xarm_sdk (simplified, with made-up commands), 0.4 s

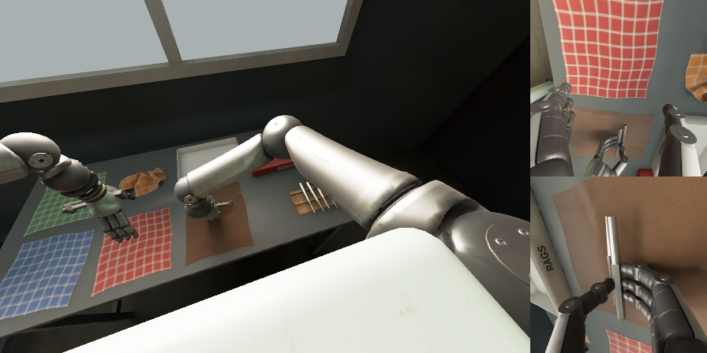R 513 91 856, 43 0 -90, -90 4 -43, 8, tips 0 -14 144, 23 12 147, 0 12 146, -23 12 146. L 498 340 986, 1 0 -100, 100 0 1, 126, tips 0 76 145, 23 -74 147, 0 -74 147, -23 -74 147. Base. Head -18 54. Camera 125 -20 1548, 56 -18 -81, -31 -95 0
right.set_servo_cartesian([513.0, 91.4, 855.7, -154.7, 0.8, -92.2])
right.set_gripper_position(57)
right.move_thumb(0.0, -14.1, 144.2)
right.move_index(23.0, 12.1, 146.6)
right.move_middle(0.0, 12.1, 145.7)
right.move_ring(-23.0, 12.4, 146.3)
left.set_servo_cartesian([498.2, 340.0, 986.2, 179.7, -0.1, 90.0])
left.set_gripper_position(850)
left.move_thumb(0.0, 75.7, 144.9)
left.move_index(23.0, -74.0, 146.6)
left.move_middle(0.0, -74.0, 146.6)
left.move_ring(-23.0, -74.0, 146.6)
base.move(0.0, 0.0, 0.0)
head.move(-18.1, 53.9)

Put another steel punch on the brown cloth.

right.set_servo_cartesian([511.6, 91.4, 852.6, -154.8, 0.9, -92.2])
right.set_gripper_position(0)
right.move_thumb(0.0, -2.2, 139.0)
right.move_index(23.0, 3.7, 143.8)
right.move_middle(0.0, 3.0, 141.7)
right.move_ring(-23.0, 3.5, 142.7)
left.set_servo_cartesian([498.3, 340.4, 986.0, 179.7, -0.1, 90.1])
base.move(0.1, 0.1, 0.0)
